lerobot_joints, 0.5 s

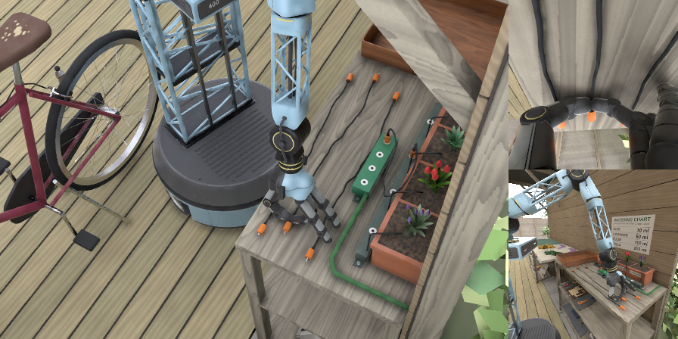R joints 6 55 -14 110 -40 -2 2, 705 -237 6, 25 -23 -94, 88 45 13, 0, tips 0 -14 157, 30 112 167, 0 6 160, -30 111 168. Torso joints 598. Camera 1364 -739 1506, -47 29 -83, 62 78 -8
{"j1.pos": 5.7, "j2.pos": 55.1, "j3.pos": -13.7, "j4.pos": 109.6, "j5.pos": -39.7, "j6.pos": -1.9, "j7.pos": 2.1, "grip.pos": 0, "thumb_x.pos": 0.0, "thumb_y.pos": -14.2, "thumb_z.pos": 156.7, "index_x.pos": 30.3, "index_y.pos": 112.3, "index_z.pos": 166.6, "middle_x.pos": 0.0, "middle_y.pos": 5.8, "middle_z.pos": 159.7, "ring_x.pos": -30.3, "ring_y.pos": 111.1, "ring_z.pos": 168.1, "t1.pos": 597.6}

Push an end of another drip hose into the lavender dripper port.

{"j1.pos": 5.0, "j2.pos": 48.5, "j3.pos": -13.4, "j4.pos": 113.1, "j5.pos": -37.1, "j6.pos": -2.9, "j7.pos": 3.8, "grip.pos": 0, "thumb_x.pos": 0.0, "thumb_y.pos": -1.4, "thumb_z.pos": 150.2, "index_x.pos": 30.3, "index_y.pos": 96.7, "index_z.pos": 175.4, "middle_x.pos": 0.0, "middle_y.pos": -14.2, "middle_z.pos": 146.2, "ring_x.pos": -30.3, "ring_y.pos": 102.6, "ring_z.pos": 173.0, "t1.pos": 597.4}
